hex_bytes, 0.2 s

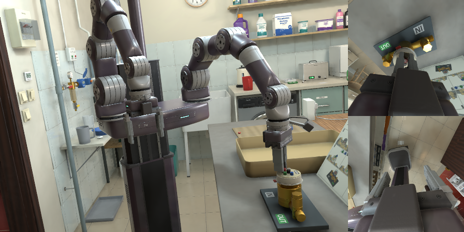R -120 262 1022, 0 100 0, -89 0 -45, 94. L 293 393 972, 0 100 -1, 64 1 76, 14. Base. Camera 1394, -2 20 98, 99 11 0

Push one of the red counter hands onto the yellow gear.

8008008008008008000007FF7FE7EE800800800EE0800800800
